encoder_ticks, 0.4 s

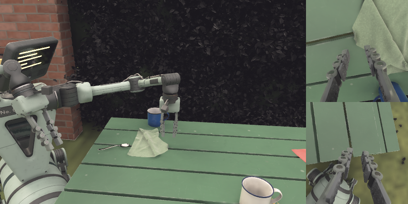R joints 139 26 -102 119 -74 67 -113, 454 33 184, 46 21 -86, 42 -91 0, 22. L joints 92 81 -73 93 91 -108 -33, 471 507 63, 0 0 -100, -71 -71 0, 36. Torso joints 155. Camera 1118 -103 553, -73 58 -36, 62 78 1
3634,2349,887,3399,1209,2811,760,22,3092,2969,1212,3107,3089,816,1677,36,155

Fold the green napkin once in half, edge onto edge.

3635,2348,887,3399,1209,2811,760,22,3066,2949,1203,3106,3082,852,1695,36,155
